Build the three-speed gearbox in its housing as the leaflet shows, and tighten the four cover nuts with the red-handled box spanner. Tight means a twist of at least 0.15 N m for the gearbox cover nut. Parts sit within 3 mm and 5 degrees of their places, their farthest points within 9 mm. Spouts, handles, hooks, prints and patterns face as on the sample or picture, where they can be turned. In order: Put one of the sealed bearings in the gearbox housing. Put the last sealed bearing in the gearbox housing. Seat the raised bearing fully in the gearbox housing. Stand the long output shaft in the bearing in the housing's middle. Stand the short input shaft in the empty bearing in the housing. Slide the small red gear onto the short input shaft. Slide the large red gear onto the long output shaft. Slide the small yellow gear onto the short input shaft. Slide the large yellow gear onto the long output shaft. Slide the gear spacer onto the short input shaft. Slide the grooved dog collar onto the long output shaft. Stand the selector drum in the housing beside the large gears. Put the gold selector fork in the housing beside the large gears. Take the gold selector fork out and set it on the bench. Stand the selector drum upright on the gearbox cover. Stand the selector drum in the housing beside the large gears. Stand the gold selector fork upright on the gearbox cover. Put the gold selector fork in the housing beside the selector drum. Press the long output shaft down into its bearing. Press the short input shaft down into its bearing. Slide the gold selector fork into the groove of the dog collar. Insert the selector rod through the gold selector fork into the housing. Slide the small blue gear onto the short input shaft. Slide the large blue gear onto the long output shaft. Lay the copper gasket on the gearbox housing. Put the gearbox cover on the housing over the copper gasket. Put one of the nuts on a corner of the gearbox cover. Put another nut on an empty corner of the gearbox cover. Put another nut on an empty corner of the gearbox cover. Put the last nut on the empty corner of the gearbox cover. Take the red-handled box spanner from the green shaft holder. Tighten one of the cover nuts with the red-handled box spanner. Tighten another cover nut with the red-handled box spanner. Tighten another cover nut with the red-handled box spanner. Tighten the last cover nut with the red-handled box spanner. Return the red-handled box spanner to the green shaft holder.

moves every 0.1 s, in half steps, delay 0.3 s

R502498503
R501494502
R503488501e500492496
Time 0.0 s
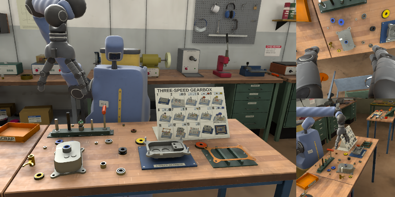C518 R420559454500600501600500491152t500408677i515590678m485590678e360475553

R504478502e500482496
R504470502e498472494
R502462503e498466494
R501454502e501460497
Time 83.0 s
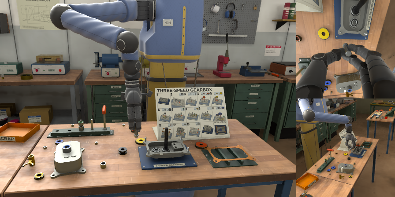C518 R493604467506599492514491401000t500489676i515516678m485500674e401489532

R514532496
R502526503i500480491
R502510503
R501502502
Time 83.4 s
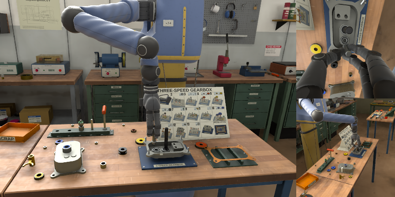C518 R510609461506599492514491401000t500489676i515516678m485500674e415493523

hold
hold
hold
hold
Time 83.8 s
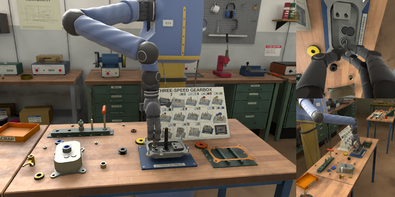C518 R510613461507599491514491401000t500489676i515516678m485500674e416495523

R505498504
R508500505
R510502505
R512502504501500502500
R510504505
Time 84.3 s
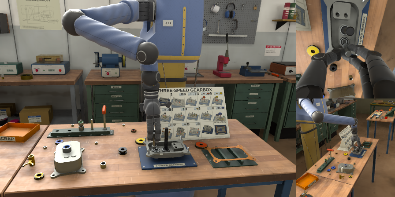C518 R510613461507599491514490401000t500489676i515516678m485500674e416495523

R507506503
R502508503
R501506502
R501506502
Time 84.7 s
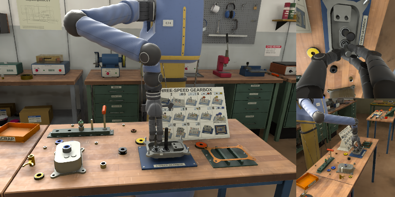C518 R512614462506599492514491401000t500489676i515516678m485500674e418496522

R502510503
R502514503
R501494502
hold
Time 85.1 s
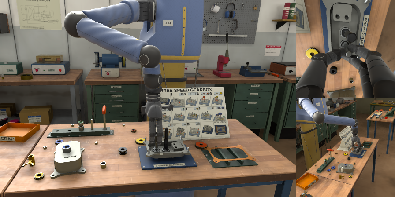C518 R512616462506599492514491401000t500489675i515516678m485500674e418497522

hold
hold
hold
hold
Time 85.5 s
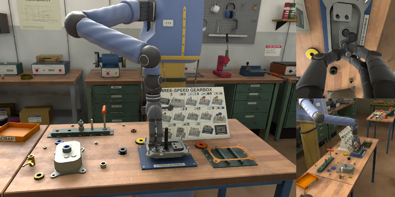C518 R512617462506599492514491401000t500489676i515516678m485500674e418498522

R504498502
R504502502
R503506505
R503510505
R501496502
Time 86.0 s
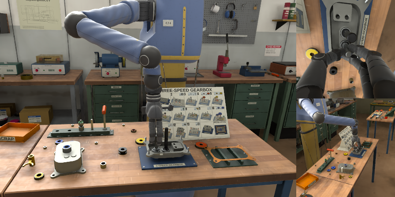C518 R512617462506599492514491401000t500489676i515516678m485500674e418498522

hold
hold
hold
hold
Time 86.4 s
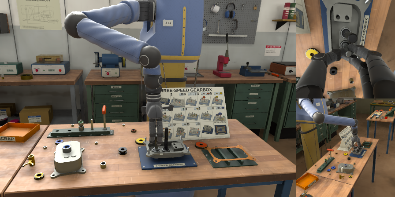C518 R512617462506599492514491401000t500489675i515516678m485500674e418498522

hold
Rt500512495i500482493m500496498
Rt500505498i500492497m500498499
Rt500499500i500501500m500501500
Rt500498500i500502500m500502500
Rt500497500i500503500m500503500
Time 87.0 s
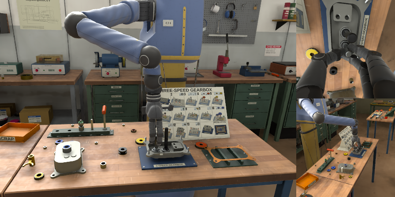C518 R512617462506599492514491401000t500489676i515516678m485500674e418498522

Rt500496500i500503500m500504500
Rt500491500i500507500m500515502
R502498503i500505500m500516503
Rt500495501i500501500m500514503
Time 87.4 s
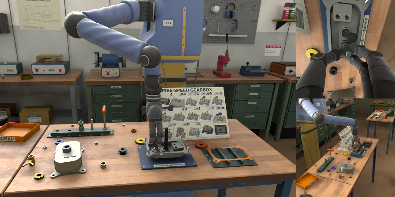C518 R512617462506599492514491401003t500486676i515520678m485502674e418498522

Ri500498500m500508502
Ri500497500
Rt500499500
hold
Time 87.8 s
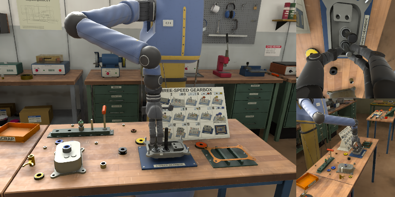C518 R512617462506599492514491401021t500478676i515524678m485518677e418498522

Rm500501500
hold
R501488502
R501478502
R504456502
R504436502
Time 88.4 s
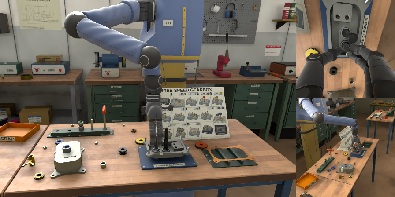C518 R512617462506599492514491401022t500477677i515521678m485521678e418498522

R501430502
R502438503e498456494
R501454502e502448492
R503472501e503460493
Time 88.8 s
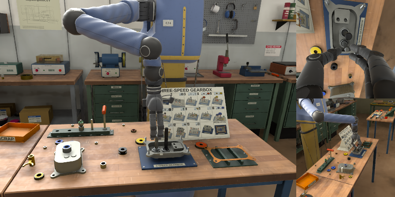C518 R512606462506599491514491401022t500477677i515521678m485521678e417494522

hold
R502496503
hold
R501496502
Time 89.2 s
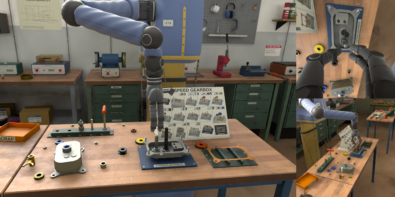C518 R512599462506599492514491401022t500477677i515521678m485521678e417485521

hold
Rt500506501i500499502m500499502
Rt500527501i500496506m500496505
Rt500551493i500493509m500496510
Rt500562482i500491508m500490508
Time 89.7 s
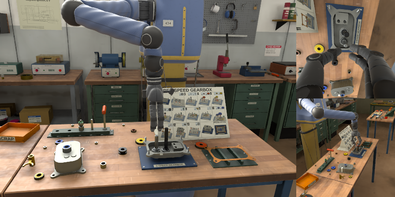C518 R512599462506599492514491401022t500477677i515521678m485521678e417484521

Ri500491504m500491505
Rt500528484i500490500m500489500
Rt500522486m500486498
Rt500519487i500487499m500487499
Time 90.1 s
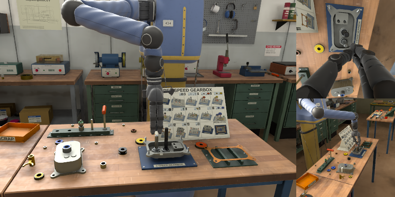C518 R512599462506599492514491401000t500520677i515525690m485525690e417484521

R502496503t500519486
R496498519500502504500i500487499m500487499
R486500538503502508500t500521484i500490499m500489498e503486498
R487504535503500508500t500523482i500491499m500491499e501474497
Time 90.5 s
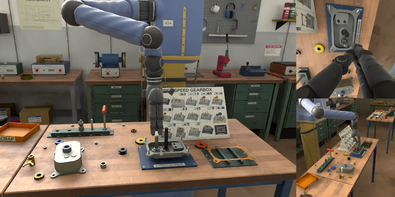C518 R512599462506599492514491401000t500521676i515528692m485528692e417484521

R494508520e507480496
R498510511i500492499m500492499e505496497
Rt500523481m500493499
Rt500524480i500492499
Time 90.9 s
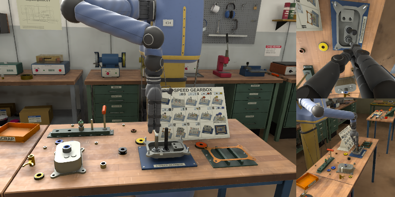C518 R510600467502600493514493401000t500519677i515526692m485526691e417481521

R503494501t500524480i500493499
Rt500524480m500494499
R502502503t500524480i500494499
R502506503t500526478i500495499
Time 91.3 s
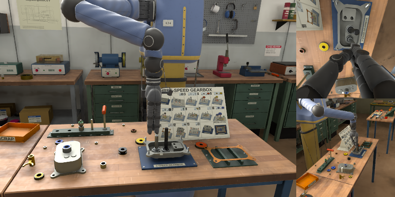C518 R509601468501600493514493401000t500518677i515525691m485525691e417480521

R502510503t500528476m500496500
R502510503t500528476i500496500
R502510503t500527476
R502512503
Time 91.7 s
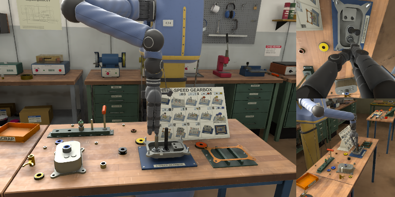C518 R509602468502600493514493401000t500517676i515524691m485524691e417480521

R502518506t500522479
R502522506t500524477
R502524506504500502500t500524478
R502524506
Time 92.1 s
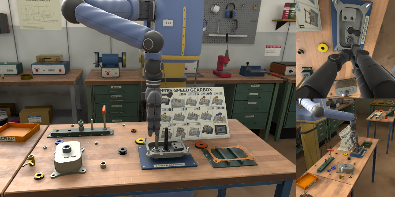C518 R510603468502600492514492401000t500519674i515526692m485526692e417481521

R500526507i500492499
Ri500490499
R499520506i500489499
R499512506t500524478i500487498
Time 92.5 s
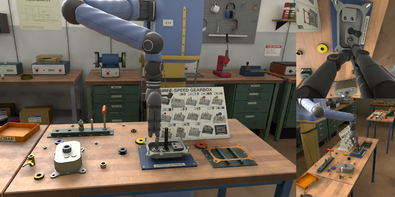C518 R510604468502600491514491401000t500519674i515527692m485526692e417483521

R499506506t500523479i500486497
R499500506t500524478i500484497
R502498506t500523479i500487498
Rt500524479i500495500
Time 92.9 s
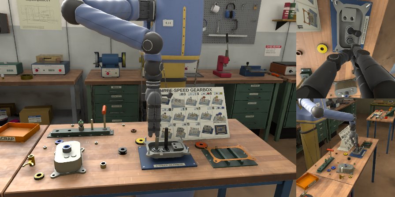C518 R510604468503600491514491401000t500519673i515526691m485526692e416483521

Rt500523479i500498500
Rt500524479i500498500
Rt500523480i500496500
R507482503t500524479
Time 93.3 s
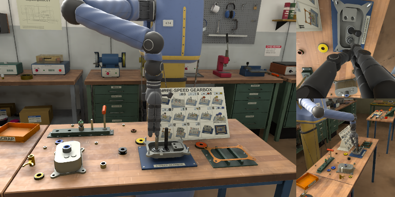C518 R510604468502600493514493401000t500520673i515525691m485526692e417482521

R515460505t500523480i500495499e510480493
R538442507t500524479e518466488
R558436508t500523480i500497500
R550454508t500524479i500492499e538458478
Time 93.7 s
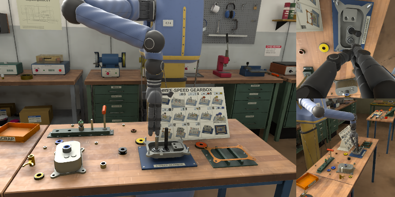C518 R510602469501600494514493401000t500520673i515526692m485526692e418482520

R528480503t500523480i500492499e525462486
Rt500523479i500494499e508484495
Rt500523480i500491499
Rt500524479
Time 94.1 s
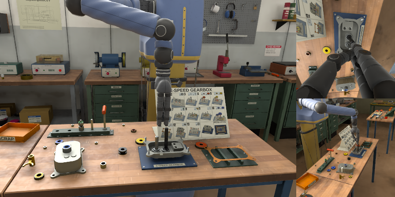C518 R520591470501600493514493401000t500520673i515526691m485527692e424473517

Rt500523480i500493499
R504498502t500524479i500497500
Rt500523480
R504498502t500523479i500494499
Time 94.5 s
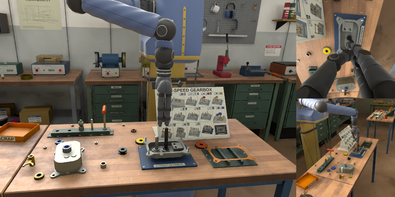C518 R520592470501600494514494401000t500520673i515526691m485527692e425471516

R504498502t500523480i500496500
Rt500523479
Rt500523480i500494499
Ri500494499
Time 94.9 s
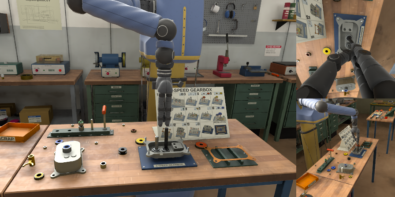C518 R520592470501600494514494401000t500521673i515527691m485527692e425471516

Ri500497500
R502500503i500492499
R502506503i500492499
R502510503i500497500
R502510503i500493499
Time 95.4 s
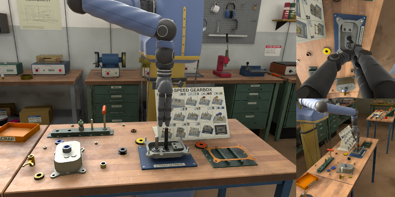C518 R520592470501600494514494401000t500521672i515528692m485528692e425471516

R502508503i500493499
R502508503i500494499
R502510503i500492499
R502516503i500491499
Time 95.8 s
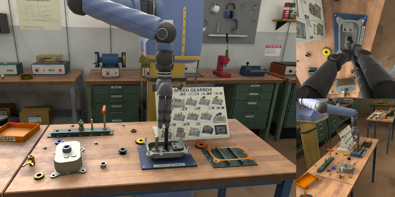C518 R520595470501600494514494401000t500521673i515527691m485528692e426472516

R501518502t500523480i500489499
R501520502t500522480i500487499
R500524504t500523480
Rt500523480i500486498
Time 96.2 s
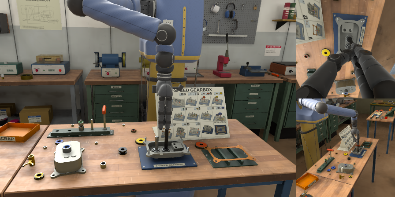C518 R521596470502600493514493401000t500521672i515527691m485528692e426474516

R499520506t500523479i500484498
R498512504t500523480i500482497
R499506503t500523479i500481497
R500500504i500479496
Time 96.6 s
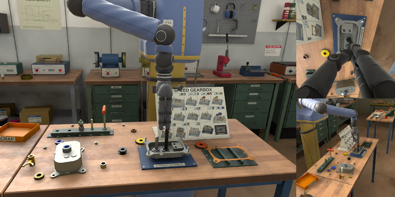C518 R521596470503600491514491401000t500521673i515527692m485527692e425474516

R500496507t500523479i500478495
R500496507t500522479i500485498
Rt500523479i500495500
Rt500522480i500498500e503494498
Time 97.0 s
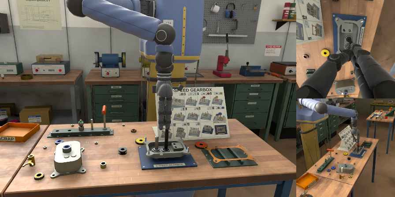C518 R521596469502600493514492401000t500521673i515525691m485527692e425474516

R501498502t500523479i500494499
Rt500522480
R501496502t500523479i500494499
R502486503t500522480i500494499
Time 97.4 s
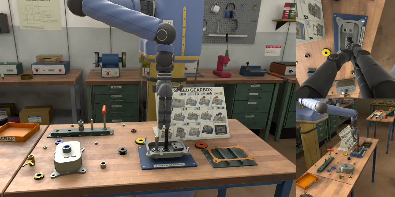C518 R521595470502600493514493401000t500521672i515527692m485527692e425474516

R502480503t500523479i500492499
Rt500522480i500491499
hold
Rt500521481i500492499
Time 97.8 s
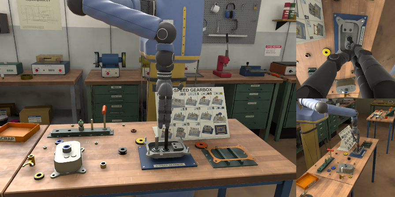C518 R520594470501600494514494401000t500521672i515526691m485528692e426473516

Rt500522480i500493499
Rt500521481
Rt500522480
R501496502t500522481i500492499
R499496503t500522480
Rt500522481
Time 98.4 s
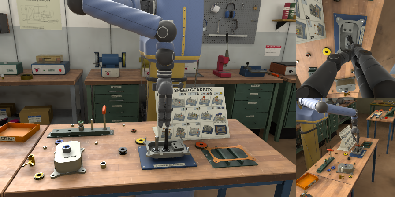C518 R520593470501600494514494401000t500521672i515526691m485528692e426472516

Rt500522480
Rt500522481
Rt500517484i500498500m500491499
Rt500505494i500505501m500498500
Rt500478507i500525500m500521500
Rt500437513i500549494m500548495
Rt500399505i500558487m500558489
